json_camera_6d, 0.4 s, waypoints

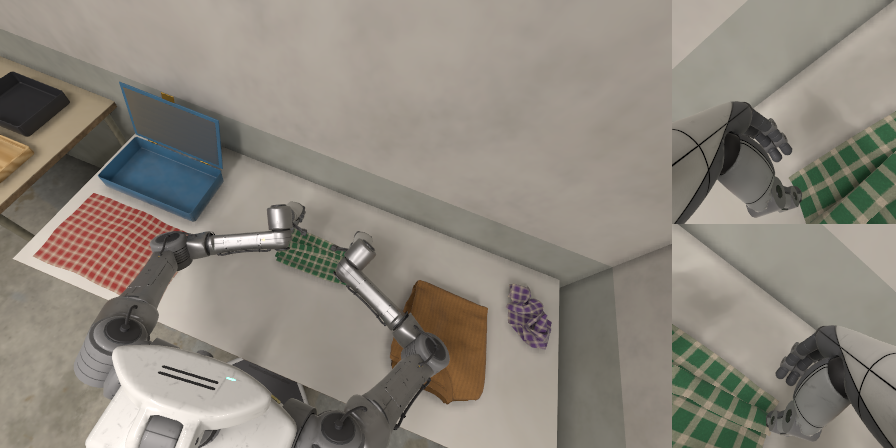R 69 105 1226, -15 51 85, 35 -78 53, 41, tips 14 22 134, 25 79 135, 7 80 135, -11 80 131. L -157 3 1244, -15 50 85, -34 78 -52, 40, tips 14 -23 134, 25 -79 135, 7 -79 135, -12 -80 132. Base. Camera 1982, 14 -47 -87
{"right": {"position": [0.069, 0.105, 1.226], "rotation": [-0.924, -0.377, 0.058, 0.349, -0.776, 0.525], "gripper": 0.041, "thumb": [0.014, 0.022, 0.134], "index": [0.025, 0.079, 0.135], "middle": [0.007, 0.080, 0.135], "ring": [-0.011, 0.080, 0.131]}, "left": {"position": [-0.157, 0.003, 1.244], "rotation": [0.926, 0.372, -0.056, -0.345, 0.779, -0.524], "gripper": 0.040, "thumb": [0.014, -0.023, 0.134], "index": [0.025, -0.079, 0.135], "middle": [0.007, -0.079, 0.135], "ring": [-0.012, -0.080, 0.132]}, "base": [0.000, 0.000, 0.000]}

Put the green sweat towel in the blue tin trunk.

{"right": {"position": [0.064, 0.115, 1.215], "rotation": [-0.924, -0.377, 0.056, 0.352, -0.787, 0.507], "gripper": 0.042, "thumb": [0.014, 0.022, 0.134], "index": [0.025, 0.080, 0.135], "middle": [0.007, 0.080, 0.135], "ring": [-0.011, 0.081, 0.131]}, "left": {"position": [-0.163, 0.016, 1.232], "rotation": [0.926, 0.375, -0.052, -0.348, 0.790, -0.504], "gripper": 0.042, "thumb": [0.014, -0.022, 0.134], "index": [0.025, -0.080, 0.135], "middle": [0.007, -0.080, 0.135], "ring": [-0.012, -0.081, 0.132]}, "base": [0.000, 0.000, 0.000]}
